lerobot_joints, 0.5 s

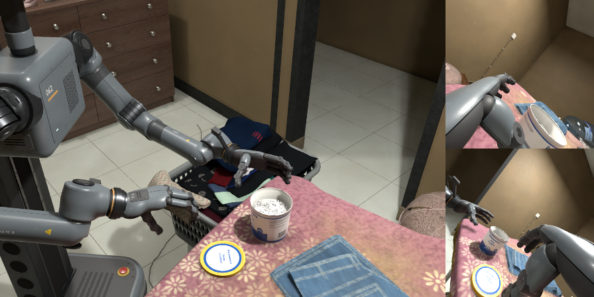R joints -51 88 24 126 -35 -1 114, 486 -303 172, 47 18 -86, 81 31 50, 78, tips 16 -1 124, 28 94 125, 6 94 124, -17 94 121. L joints 25 14 -36 81 15 -8 90, 684 -59 101, 26 -95 -18, -97 -24 -10, 96, tips 18 21 117, 32 -129 107, 6 -124 113, -20 -123 111. Torso joints 612. Camera 669 -1020 859, -8 82 -56, 100 9 -1
{"right_j1.pos": -51.5, "right_j2.pos": 88.4, "right_j3.pos": 23.5, "right_j4.pos": 125.6, "right_j5.pos": -34.9, "right_j6.pos": -1.1, "right_j7.pos": 114.2, "right_grip.pos": 81, "right_thumb_x.pos": 16.5, "right_thumb_y.pos": -0.8, "right_thumb_z.pos": 123.8, "right_index_x.pos": 27.9, "right_index_y.pos": 93.6, "right_index_z.pos": 124.6, "right_middle_x.pos": 5.6, "right_middle_y.pos": 93.9, "right_middle_z.pos": 124.5, "right_ring_x.pos": -16.8, "right_ring_y.pos": 93.9, "right_ring_z.pos": 121.5, "left_j1.pos": 25.3, "left_j2.pos": 13.7, "left_j3.pos": -36.1, "left_j4.pos": 81.2, "left_j5.pos": 15.0, "left_j6.pos": -7.7, "left_j7.pos": 90.2, "left_grip.pos": 100, "left_thumb_x.pos": 17.6, "left_thumb_y.pos": 20.7, "left_thumb_z.pos": 116.8, "left_index_x.pos": 31.7, "left_index_y.pos": -129.1, "left_index_z.pos": 106.9, "left_middle_x.pos": 5.6, "left_middle_y.pos": -124.5, "left_middle_z.pos": 112.5, "left_ring_x.pos": -19.6, "left_ring_y.pos": -122.7, "left_ring_z.pos": 110.9, "t1.pos": 611.7}

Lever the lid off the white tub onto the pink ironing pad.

{"right_j1.pos": -60.6, "right_j2.pos": 90.0, "right_j3.pos": 34.1, "right_j4.pos": 126.7, "right_j5.pos": -32.5, "right_j6.pos": -0.4, "right_j7.pos": 115.2, "right_grip.pos": 81, "right_thumb_x.pos": 16.7, "right_thumb_y.pos": -0.9, "right_thumb_z.pos": 123.8, "right_index_x.pos": 27.5, "right_index_y.pos": 93.9, "right_index_z.pos": 124.6, "right_middle_x.pos": 5.6, "right_middle_y.pos": 94.4, "right_middle_z.pos": 124.4, "right_ring_x.pos": -16.5, "right_ring_y.pos": 94.1, "right_ring_z.pos": 121.4, "left_j1.pos": 24.4, "left_j2.pos": 19.6, "left_j3.pos": -36.1, "left_j4.pos": 88.6, "left_j5.pos": 17.3, "left_j6.pos": -10.8, "left_j7.pos": 92.3, "left_grip.pos": 100, "left_thumb_x.pos": 16.6, "left_thumb_y.pos": 32.9, "left_thumb_z.pos": 108.7, "left_index_x.pos": 31.6, "left_index_y.pos": -126.5, "left_index_z.pos": 109.7, "left_middle_x.pos": 5.6, "left_middle_y.pos": -126.8, "left_middle_z.pos": 110.8, "left_ring_x.pos": -20.1, "left_ring_y.pos": -126.9, "left_ring_z.pos": 107.5, "t1.pos": 611.7}
